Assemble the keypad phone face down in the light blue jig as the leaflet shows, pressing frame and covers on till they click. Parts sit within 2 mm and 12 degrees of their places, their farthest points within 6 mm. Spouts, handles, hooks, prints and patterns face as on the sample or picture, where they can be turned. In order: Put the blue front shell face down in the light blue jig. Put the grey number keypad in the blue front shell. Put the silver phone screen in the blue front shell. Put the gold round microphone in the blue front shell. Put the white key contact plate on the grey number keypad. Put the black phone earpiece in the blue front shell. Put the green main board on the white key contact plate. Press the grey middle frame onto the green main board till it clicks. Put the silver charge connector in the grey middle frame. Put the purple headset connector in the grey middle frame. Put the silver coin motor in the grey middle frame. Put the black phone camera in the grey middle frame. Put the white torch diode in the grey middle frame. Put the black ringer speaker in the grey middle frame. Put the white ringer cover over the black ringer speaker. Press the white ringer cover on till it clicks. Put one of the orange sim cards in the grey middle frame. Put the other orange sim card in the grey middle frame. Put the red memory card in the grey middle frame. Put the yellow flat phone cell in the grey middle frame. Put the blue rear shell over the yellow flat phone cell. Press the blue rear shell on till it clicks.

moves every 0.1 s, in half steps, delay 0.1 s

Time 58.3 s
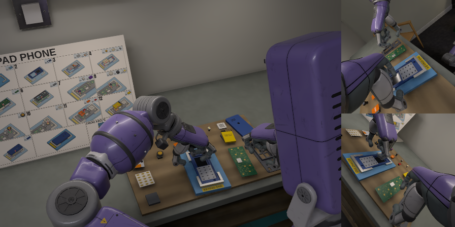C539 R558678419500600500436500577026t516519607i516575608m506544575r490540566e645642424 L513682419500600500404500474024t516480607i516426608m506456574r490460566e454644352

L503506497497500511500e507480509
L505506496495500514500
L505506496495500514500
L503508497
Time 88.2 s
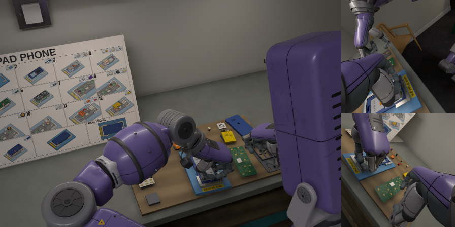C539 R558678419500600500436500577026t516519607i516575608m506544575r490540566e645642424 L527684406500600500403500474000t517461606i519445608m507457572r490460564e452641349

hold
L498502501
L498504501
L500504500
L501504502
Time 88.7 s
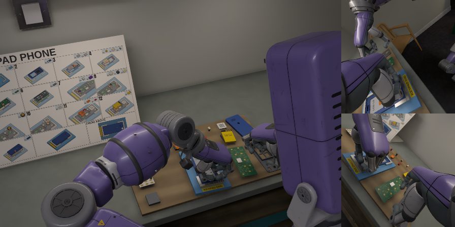C539 R558678419500600500436500577026t516519607i516575608m506544575r490540566e645642424 L526685406500600500403500474000t517461606i519445608m507457572r490460564e452642349

hold
hold
hold
L499500502
L498500501
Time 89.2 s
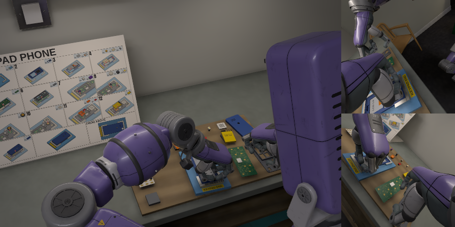C539 R558678419500600500436500577026t516519607i516575608m506544575r490540566e645642424 L526685407500600500403500474000t517462606i519445608m507457572r490460564e452642350

hold
L501500498
hold
hold
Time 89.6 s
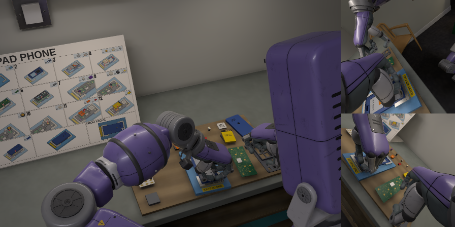C539 R558678419500600500436500577026t516519607i516575608m506544575r490540566e645642424 L526685407500600500403500474000t517462606i519445608m507457572r490460564e452642349

hold
L498500501
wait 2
L502500499
hold
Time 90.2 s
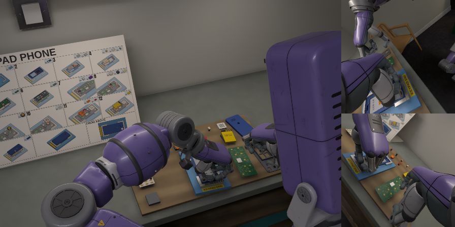C539 R558678419500600500436500577026t516519607i516575608m506544575r490540566e645642424 L526685407500600500403500474000t517462606i519445608m507457572r490460564e452642349

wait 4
Lt500501500i500499500
Lt500502500
hold
Lt500501500i500499500
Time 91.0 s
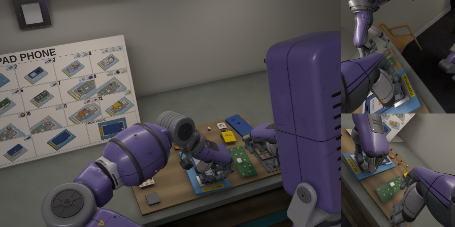C539 R558678419500600500436500577026t516519607i516575608m506544575r490540566e645642424 L526685407500600500403500474000t517463606i519444608m507457572r490460564e452642349

Lt500499500
L500496500t500499500
L500484500
L496474501t500505500i499494500m500500501r500500501
L485472500t500511502i498488500
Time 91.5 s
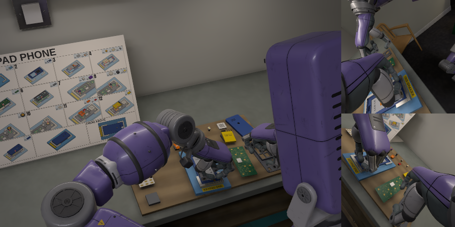C539 R558678419500600500436500577026t516519607i516575608m506544575r490540566e645642424 L526681407500600500403500474001t517465606i518441608m507457573r490460564e452641349

L465478501t500516501i498484500
L443484503500496500500t499514500i498487500m500500501r500500501
L420490503i499492500e482502457
L401494502498494501500e480506450
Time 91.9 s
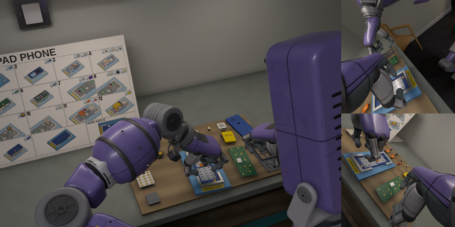C539 R558678419500600500436500577026t516519607i516575608m506544575r490540566e645642424 L512678407500600500404500472024t516480606i516426608m507457574r490460566e450641343

L393498505498494501500e483510453
L390502506500494500500t500501500e487510460
L393508505500494500500e490504463
L409514502e494508477
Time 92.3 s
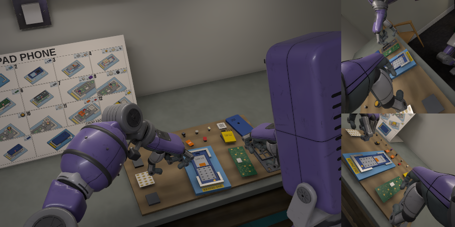C539 R558678419500600500436500577026t516519607i516575608m506544575r490540566e645642424 L492678408501600500405501468025t516481606i516425608m507457574r490460566e447642334

L430520503499496502500
L457526503
L478526502
L492524500
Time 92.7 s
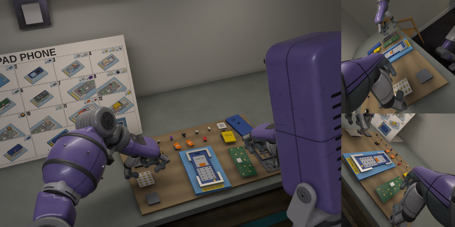C539 R558678419500600500436500577026t516519607i516575608m506544575r490540566e645642424 L481683409500600500406500466025t516481606i516425608m507457574r490460566e446645332

L498516501
hold
hold
hold
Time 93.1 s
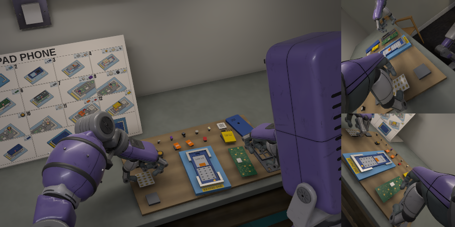C539 R558678419500600500436500577026t516519607i516575608m506544575r490540566e645642424 L481685409500600500406500466025t516481606i516425608m507457574r490460566e446646332

L500504500
L500508500
L499510498
L499510498
L500508500
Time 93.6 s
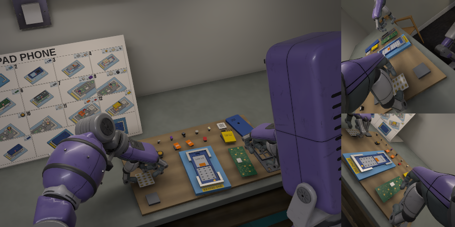C539 R558678419500600500436500577026t516519607i516575608m506544575r490540566e645642424 L481687408500600500406500466025t516481606i516425608m507457574r490460566e446646332

hold
hold
Lt500497500i500503500
Lt500499500i500502500
Lt500499499i500502499m500500498r500500499
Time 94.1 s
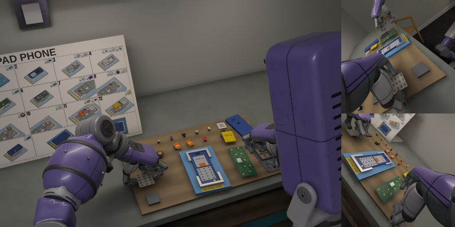C539 R558678419500600500436500577026t516519607i516575608m506544575r490540566e645642424 L481688408500600500406500466023t516480607i516427608m507457574r490460566e446647332

Lt500497500i500502500m500500501r500500501
Lt500499500m499500500r500500499
Li500501500m500500499
Li500503499m500500497r500500498
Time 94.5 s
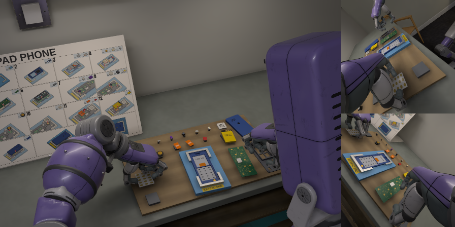C539 R558678419500600500436500577026t516519607i516575608m506544575r490540566e645642424 L481688408500600500406500466021t516479606i517428608m506457573r490460565e446647332

Lt500499499r500500498
hold
Lt500498500m500500499
Lr500499499
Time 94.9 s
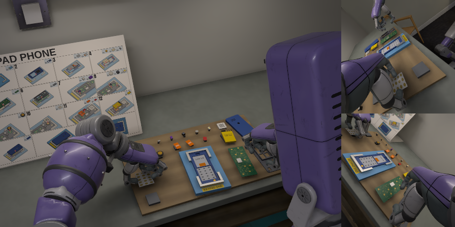C539 R558678419500600500436500577026t516519607i516575608m506544575r490540566e645642424 L481688408500600500406500466020t516479606i517429607m506457571r490460563e446647332

hold
L500498500
L500492500
L500480500
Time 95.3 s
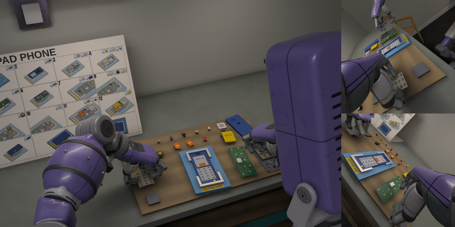C539 R558678419500600500436500577026t516519607i516575608m506544575r490540566e645642424 L481687408500600500406500466020t516478607i517430607m506457570r490459562e446646332

L502470499
L511464501
L521466502
L540472503500502500500e504484513
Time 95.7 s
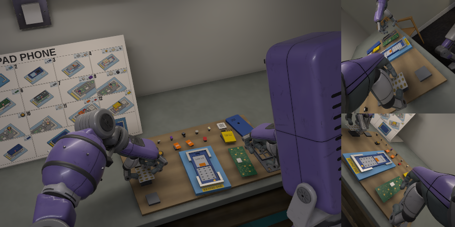C539 R558678419500600500436500577026t516519607i516575608m506544575r490540566e645642424 L483680409500600500406500466020t516478607i517430607m506457570r490459562e446644333

L560484506500504500500e506486521
L581492507500506500500e507490527
L596496509499506498500e513490540
L600500510499506498500e517488547
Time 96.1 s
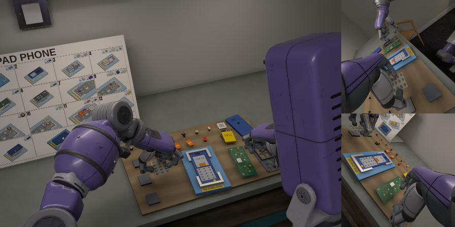C539 R558678419500600500436500577026t516519607i516575608m506544575r490540566e645642424 L497678410500600500405500469020t516478607i517430607m506457570r490459562e448642339

L600502510500506500500
L589508507500504500500
L572510507502504499500
L551518505
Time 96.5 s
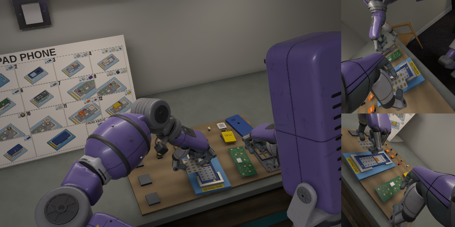C539 R558678419500600500436500577026t516519607i516575608m506544575r490540566e645642424 L518679412499600499404499473020t516478607i517430607m506457570r490459562e452640349

L528522503
L513520501499500498500
L504516499
L500510500
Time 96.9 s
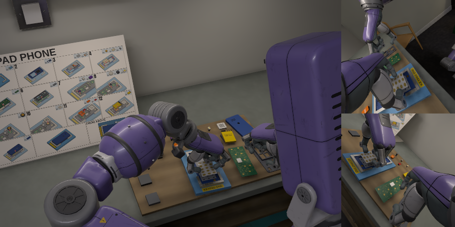C539 R558678419500600500436500577026t516519607i516575608m506544575r490540566e645642424 L522683412500600499404500474020t516478607i517430607m506457570r490459562e453642351

hold
hold
hold
L499502502489498497500
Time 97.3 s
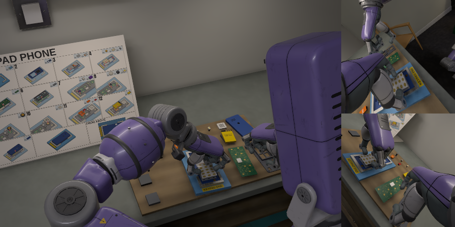C539 R558678419500600500436500577026t516519607i516575608m506544575r490540566e645642424 L522684412500600499404500474020t516478607i517430607m506457570r490459562e453642351

L499504502479498493500
L501506502484498494500
hold
L500502500498500501500
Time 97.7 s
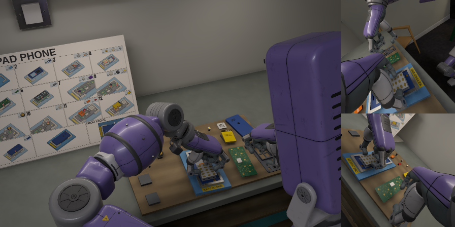C539 R558678419500600500436500577026t516519607i516575608m506544575r490540566e645642424 L522684412504599489404501472020t516478607i517430607m506457570r490459562e454644354

hold
hold
hold
Li500501500
Lt500499500i500501500
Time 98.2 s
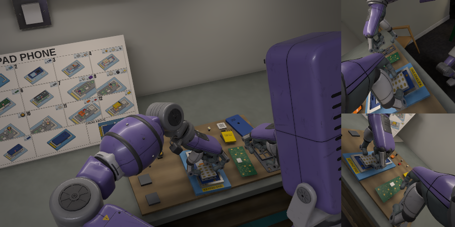C539 R558678419500600500436500577026t516519607i516575608m506544575r490540566e645642424 L522685412503599489404500472020t516478607i517430607m506457570r490459562e454644354

Lt500501500i500499500
Lt500502500i500498500
Lt500503500i500497500
hold
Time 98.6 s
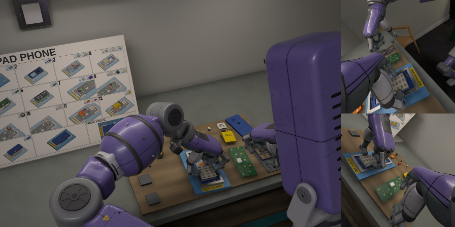C539 R558678419500600500436500577026t516519607i516575608m506544575r490540566e645642424 L522684412503599489404500472022t516480607i517428608m506457570r490459562e454644354

Lm500500501r500500501
Li500499500m500500503r500501502
Lr500501503
hold
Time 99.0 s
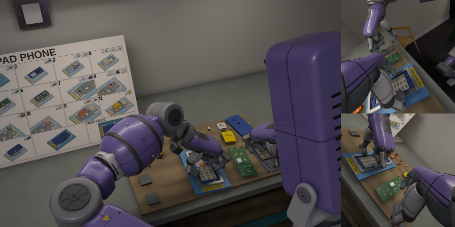C539 R558678419500600500436500577026t516519607i516575608m506544575r490540566e645642424 L522685412503599489404500472024t516481607i517426608m506457574r490460565e454644354

Lm500500501
Lr500500501
hold
L500494500e499490498
L500484500
L494474502t500495500i500506500
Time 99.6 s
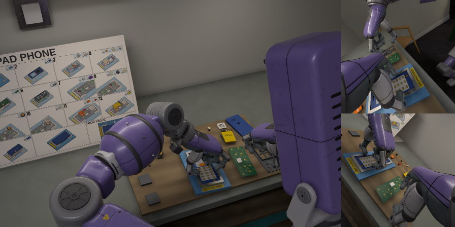C539 R558678419500600500436500577026t516519607i516575608m506544575r490540566e645642424 L522683412503599489404500472024t516481607i517426608m506457574r490460566e454642354

L488470508t501489499i501511500
L469474517502498501500i501512500
L447484527504498501500t501491500i501505500
L425490537504498501500t500497501
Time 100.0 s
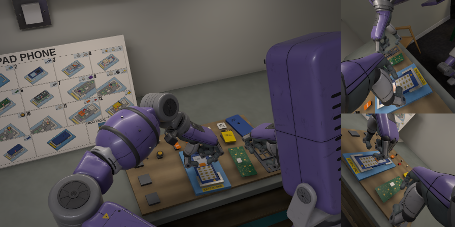C539 R558678419500600500436500577026t516519607i516575608m506544575r490540566e645642424 L514677417503600491404500471007t517469606i518437608m506457574r490460566e454641353

L409494548505496503500t500500499i501506498m500500499r500500499e499500498
L402498552505496503500t500505500i500502500m500500501r500500501e503498503
L396500553507496502500t500499500r500500501e507496511
L395502554507496502500t501494498i501504498m500499500r500500499
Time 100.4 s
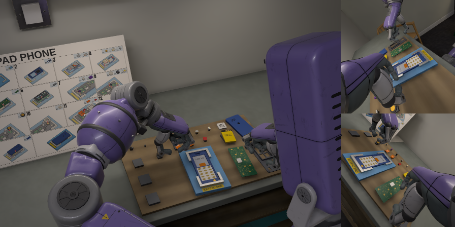C539 R558678419500600500436500577026t516519607i516575608m506544575r490540566e645642424 L495677426503600495405501469008t517471606i518439607m506457574r490460566e455641354

L397504555507496504500t502485493i503513493m500500497r500500497
L408510550505496505500t500498500i500499501m499500500r500500499
L419512543505498503500m500500501r500500501
L437520534503498503500t499506504
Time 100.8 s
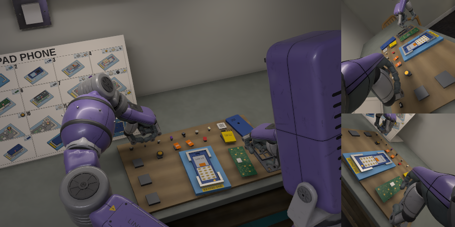C539 R558678419500600500436500577026t516519607i516575608m506544575r490540566e645641424 L475678437502600499406501467000t518464605i519442607m506457573r490460565e460642362

L460528521503498503500
L480530512
L491524505
L499516502
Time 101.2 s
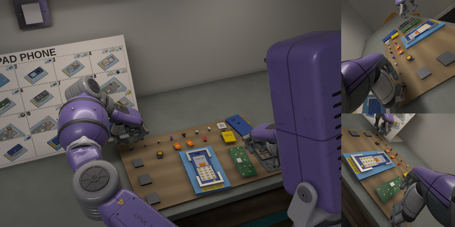C539 R558678419500600500436500577026t516519607i516575608m506544575r490540566e645641424 L470684440501600500406501466004t518467607i518439608m506456574r490460566e462644365

hold
L500502500
hold
hold
L503504495
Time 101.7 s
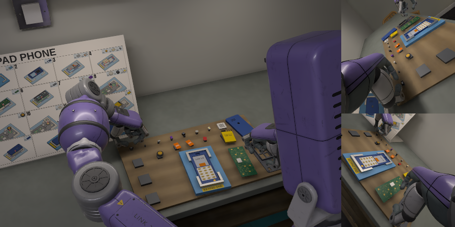C539 R558678419500600500436500577026t516519607i516575608m506544575r490540566e645641424 L469685440500600500406500466004t518467607i518439608m506456574r490460566e462645365

L505506488
L503508489
L502508491
L501508496
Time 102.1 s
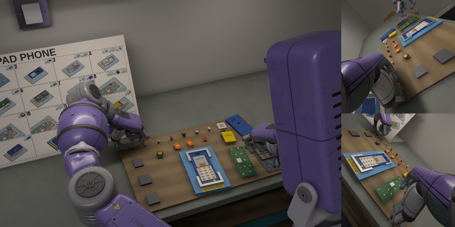C539 R558678419500600500436500577026t516519607i516575608m506544575r490540566e645641424 L470687438500600500406500466004t518467607i518439608m506456574r490460566e460646362

hold
hold
Lt500497500i500503500
Lt500495500i500505500
Li500505500
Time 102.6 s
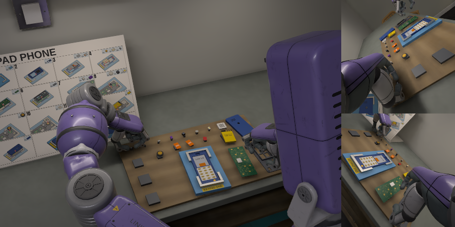C539 R558678419500600500436500577026t516519607i516575608m506544575r490540566e645641424 L470687438500600500406500466000t517464607i518442608m507456574r490460566e460646362

Li501505500
Lt500501498i500502498
L500502500t500501498m500500498r500500498
Li500501498m500500497
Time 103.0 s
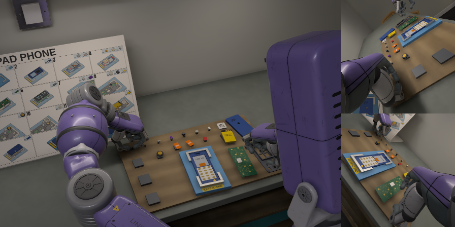C539 R558678419500600500436500577026t516519607i516575608m506544575r490540566e645641424 L470687438500600500406500466001t517466606i518443607m507456573r490460565e460646362

Lt500498499i500502499r500500497
Lm500500498
hold
hold
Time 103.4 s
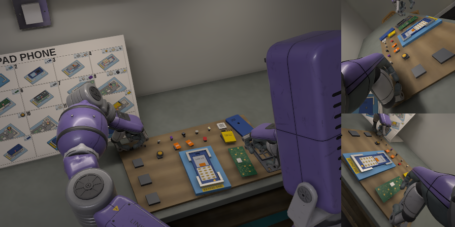C539 R558678419500600500436500577026t516519607i516575608m506544575r490540566e645641424 L470687438500600500406500466001t517466606i518443608m507456571r490460563e460646362

L500498500
L500494500
L500482500
L502470499e500478500
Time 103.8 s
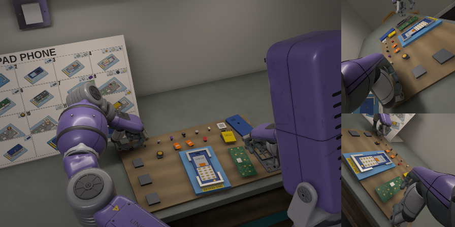C539 R558678419500600500436500577026t516519607i516575608m506544575r490540566e645641424 L470685438500600500406500466001t517466606i518443608m507456571r490460563e460645362

L512464499
L524464497
L548472493
L572482489
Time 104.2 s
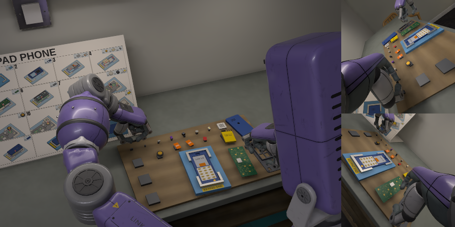C539 R558678419500600500436500577026t516519607i516575608m506544575r490540566e645642424 L478678437500600500406500466001t517466606i518443608m507456571r490460563e459642361

L591492485
L607496483500502500500e493496489
L613500481e499494496
L617502480e502494501
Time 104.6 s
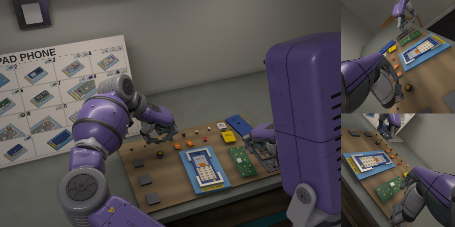C539 R558678419500600500436500577026t516519607i516575608m506544575r490540566e645642424 L500677433499600500406499467001t517466606i518443608m507456571r490460563e457641358

L603510484499502498500e506498507
L586518487e507504511
L558520492e507504511
L534526495
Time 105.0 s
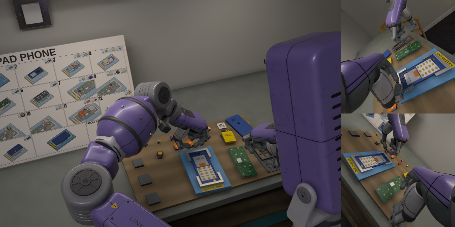C539 R558678419500600500436500577026t516519607i516575608m506544575r490540566e645642424 L515680431499600500405499467001t517466606i518443608m507456571r490460563e459641361

L516524498
L504520499
hold
hold
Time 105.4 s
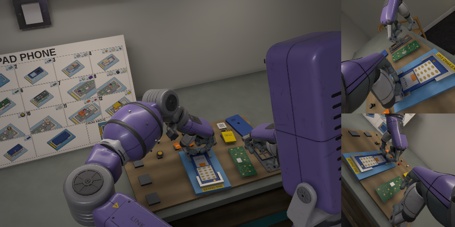C539 R558678419500600500436500577026t516519607i516575608m506544575r490540566e645642424 L517684430500600500405500467001t517466606i518443608m507456571r490460563e459642361

L500500500
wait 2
L500502500500502500500
L500504500
L500504500
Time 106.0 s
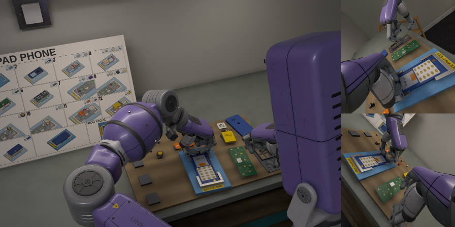C539 R558678419500600500436500577026t516519607i516575608m506544575r490540566e645642424 L518685430500600500405500468001t517466606i518443608m507456571r490460563e459643361

L500504500
hold
hold
Lt501499500i500501500
hold
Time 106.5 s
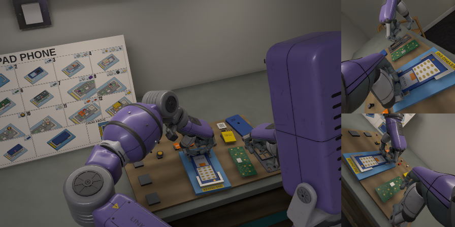C539 R558678419500600500436500577026t516519607i516575608m506544575r490540566e645642424 L518685430500600500405500468001t517466606i518443608m507456571r490460563e459643361

Lt500501500i500499500
Li500498500
hold
hold
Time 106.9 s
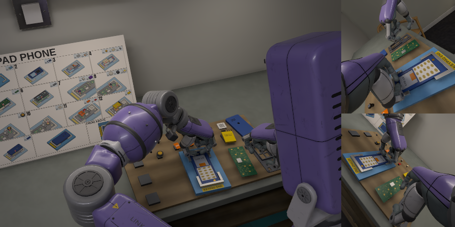C539 R558678419500600500436500577026t516519607i516575608m506544575r490540566e645642424 L517685430500600500405500468002t517466606i519442607m507456570r490460563e459643361

hold
R498500501500492500500t500498500i500502500 L500490500
R495500504500484500500 L499478498
R491502507500468500500 L495470495500496500500i500499500m500500501r500500501
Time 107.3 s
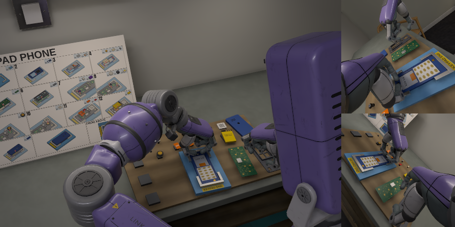C539 R557678419500600500432500573028t516517607i516576608m506544575r490540566e646642424 L517683430500600500405500468002t517466606i518441608m507456570r490460563e459642361

R486502508500452500500 L482472488500488500500m500500502r500500502
R480502510500438500500 L464478475500474500500r500500503
R477502513501428502500 L448486462500460500500m500500503e458482424
R477504513501422502500 L433492452500448500500e456482406
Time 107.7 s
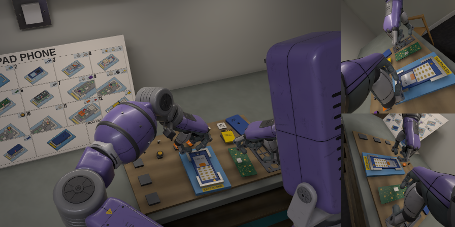C539 R553679421500600500408500538029t516517607i516577608m506544575r490540566e649646422 L511678425500600500412500452003t517467606i519440608m507456573r490460565e454639352

R477504515501422502500 L422496443500440500500e455490388
R478508512501430502500e477514513 L416500438500436500500e464498383
R482514509500442500500e473512514 L417502440500436500500e473502387
R488518508500460500500 L427500447500444500500
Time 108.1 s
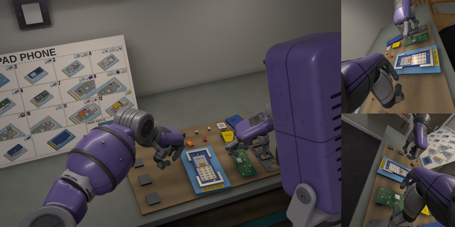C539 R548681424500600499401500485029t516517607i516577608m506544575r490540566e645649425 L491678411500600501447501415003t517467606i519440608m507456574r490460566e446638328

R493522504500478500500 L440504456498456501500
R499520502502490499500 L459504472498468501500
R500514500 L477502484500482500500
R500508500 L490502492500492500500
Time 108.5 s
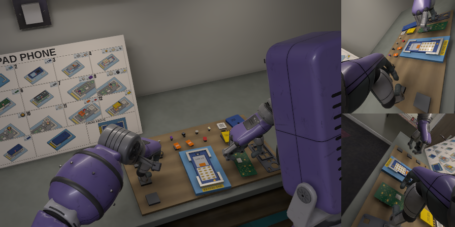C539 R548684424500600500402500478029t516517607i516577608m506544575r490540566e643651426 L484679406500600500465500406003t517467606i519440608m507456574r490460566e444640316

hold
hold
hold
R500506500
R501510502
